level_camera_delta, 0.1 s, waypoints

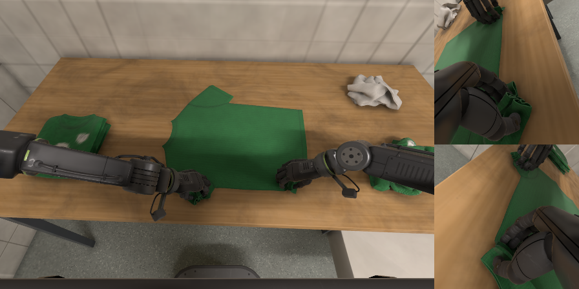R 221 583 256, 0 100 0, -99 0 14, 22, tips 14 30 102, 17 63 105, 3 66 104, -11 69 102, -23 70 91. L -65 583 225, 1 100 0, -93 1 -37, 25, tips 13 -29 102, 17 -64 105, 3 -68 104, -10 -70 102, -23 -72 92. Base. Head 0 55. Camera 1396, 0 82 57, 100 0 0

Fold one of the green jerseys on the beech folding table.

R500503501500500500482t500506498i500489498m500491499r500489500l500490500 L500502500500499501478t501490497i500511498m500511499r500509500l500509500 B500500500 E500502
